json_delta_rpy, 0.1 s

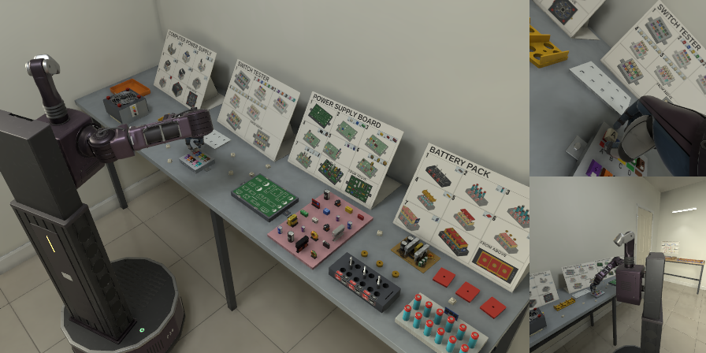R 476 -198 42, 2 0 -100, 94 -35 2, 12, tips 12 22 104, 13 57 106, 5 36 62, -8 34 55, -18 33 50. Base. Camera -810 -1262 1210, 67 39 -64, 46 -89 -6

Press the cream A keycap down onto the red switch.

{"arm": {"position": {"x": -0.2, "y": 0.0, "z": 4.5}, "rotation": {"roll": 0.2, "pitch": 0.8, "yaw": 0.0}}}
